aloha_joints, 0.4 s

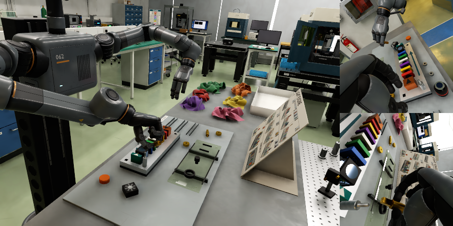R joints 74 77 -94 126 22 -25 26, 577 -97 128, 59 -8 -80, 26 96 10, 3, tips 17 32 108, 25 58 109, 6 45 64, -14 43 57. L joints 68 96 -63 115 134 -63 -47, 483 243 193, -9 -5 -99, -24 97 -2, 27, tips 17 -25 124, 25 -68 125, 6 -68 124, -13 -41 67. Torso joints 654. Base. Camera 888 -691 545, -38 83 -40, 89 44 7
[1.194, 1.677, -1.096, 2.014, 2.345, -1.092, -0.821, 0.28, 0.017, -0.025, 0.124, 0.025, -0.068, 0.125, 0.006, -0.068, 0.124, -0.013, -0.041, 0.067, 1.298, 1.348, -1.638, 2.192, 0.377, -0.430, 0.448, 0.03, 0.017, 0.032, 0.108, 0.025, 0.058, 0.109, 0.006, 0.045, 0.064, -0.014, 0.043, 0.057, 0.654, 0.000, 0.000, 0.000]

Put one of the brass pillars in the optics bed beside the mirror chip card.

[1.279, 1.458, -1.126, 1.995, 2.251, -1.012, -0.505, 0.27, 0.017, -0.025, 0.124, 0.025, -0.068, 0.125, 0.006, -0.068, 0.124, -0.013, -0.041, 0.067, 1.152, 1.385, -1.555, 2.183, 0.160, -0.194, 0.350, 0.01, 0.019, 0.038, 0.105, 0.024, 0.053, 0.106, 0.006, 0.045, 0.064, -0.013, 0.042, 0.057, 0.655, 0.000, 0.000, 0.000]
